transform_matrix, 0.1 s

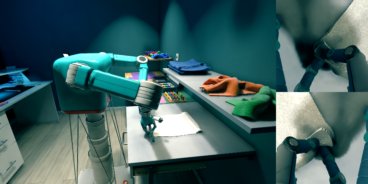R 359 -150 765, 11 1 -99, -98 -18 -11, 1, tips 0 -14 122, 79 0 120, 0 0 123, -82 0 120. L 358 63 762, 10 0 -99, 97 -20 10, 0, tips 0 10 119, 77 0 121, 0 -4 117, -82 0 119. Base. Camera 267 -899 1298, 4 94 -33, 100 -5 -3
right matrix: 0.183 -0.977 0.107 0.359 -0.983 -0.183 0.005 -0.150 0.014 -0.106 -0.994 0.765; gripper: 0.001; thumb: 0.000 -0.014 0.122; index: 0.079 0.000 0.120; middle: 0.000 0.000 0.123; ring: -0.082 0.000 0.120
left matrix: 0.199 0.974 0.103 0.358 0.980 -0.200 -0.004 0.063 0.016 0.102 -0.995 0.762; gripper: 0.000; thumb: 0.000 0.010 0.119; index: 0.077 0.000 0.121; middle: 0.000 -0.004 0.117; ring: -0.082 0.000 0.119
base: 0.000 0.000 0.000

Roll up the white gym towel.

right matrix: 0.183 -0.979 0.090 0.358 -0.983 -0.184 -0.001 -0.151 0.018 -0.088 -0.996 0.764; gripper: 0.000; thumb: 0.000 0.012 0.104; index: 0.076 0.000 0.121; middle: 0.000 -0.035 0.084; ring: -0.085 0.000 0.117
left matrix: 0.200 0.976 0.091 0.359 0.980 -0.200 0.000 0.063 0.018 0.089 -0.996 0.760; thumb: 0.000 -0.010 0.105; index: 0.075 0.000 0.122; middle: 0.000 0.020 0.096; ring: -0.084 0.000 0.118
